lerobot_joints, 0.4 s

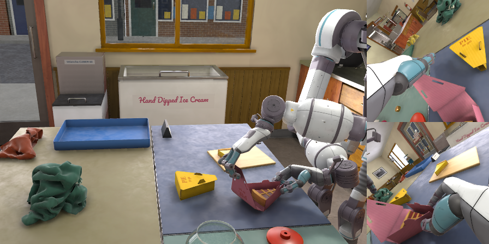R joints 39 -5 -67 75 -50 -105 173, 655 131 35, 93 -3 -37, -4 -100 -2, 15, tips 21 37 154, 22 91 155, 9 54 91. L joints 69 28 -63 87 20 -79 46, 834 125 132, 6 26 -96, -100 2 -5, 0, tips 83 -118 99, 33 -100 130, 7 -105 138. Torso joints 541. Base. Camera 1554 901 722, -48 -80 -36, -86 50 3
{"right_j1.pos": 39.0, "right_j2.pos": -4.5, "right_j3.pos": -66.8, "right_j4.pos": 75.3, "right_j5.pos": -49.6, "right_j6.pos": -105.1, "right_j7.pos": 172.7, "right_grip.pos": 13, "right_thumb_x.pos": 21.0, "right_thumb_y.pos": 37.1, "right_thumb_z.pos": 153.7, "right_index_x.pos": 21.8, "right_index_y.pos": 91.0, "right_index_z.pos": 154.9, "right_middle_x.pos": 8.7, "right_middle_y.pos": 53.9, "right_middle_z.pos": 91.0, "left_j1.pos": 68.6, "left_j2.pos": 27.9, "left_j3.pos": -63.2, "left_j4.pos": 86.6, "left_j5.pos": 20.0, "left_j6.pos": -79.2, "left_j7.pos": 45.9, "left_grip.pos": 0, "left_thumb_x.pos": 83.4, "left_thumb_y.pos": -118.0, "left_thumb_z.pos": 98.5, "left_index_x.pos": 33.4, "left_index_y.pos": -100.4, "left_index_z.pos": 129.9, "left_middle_x.pos": 6.7, "left_middle_y.pos": -105.2, "left_middle_z.pos": 137.8, "t1.pos": 540.6, "forward.pos": 0.0, "left.pos": 0.0, "turn_left.pos": 0.0}

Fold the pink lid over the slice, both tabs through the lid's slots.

{"right_j1.pos": 39.0, "right_j2.pos": -4.5, "right_j3.pos": -66.8, "right_j4.pos": 75.3, "right_j5.pos": -49.7, "right_j6.pos": -105.1, "right_j7.pos": 172.6, "right_grip.pos": 11, "right_thumb_x.pos": 21.8, "right_thumb_y.pos": 38.5, "right_thumb_z.pos": 153.1, "right_index_x.pos": 21.4, "right_index_y.pos": 89.2, "right_index_z.pos": 154.4, "right_middle_x.pos": 8.7, "right_middle_y.pos": 54.1, "right_middle_z.pos": 90.5, "left_j1.pos": 65.8, "left_j2.pos": 33.6, "left_j3.pos": -64.0, "left_j4.pos": 100.5, "left_j5.pos": 16.9, "left_j6.pos": -83.4, "left_j7.pos": 50.9, "left_grip.pos": 0, "left_thumb_x.pos": 83.4, "left_thumb_y.pos": -118.0, "left_thumb_z.pos": 98.5, "left_index_x.pos": 32.4, "left_index_y.pos": -100.4, "left_index_z.pos": 129.9, "left_middle_x.pos": 6.7, "left_middle_y.pos": -105.3, "left_middle_z.pos": 137.8, "t1.pos": 540.4, "forward.pos": -0.2, "left.pos": 0.0, "turn_left.pos": 0.0}
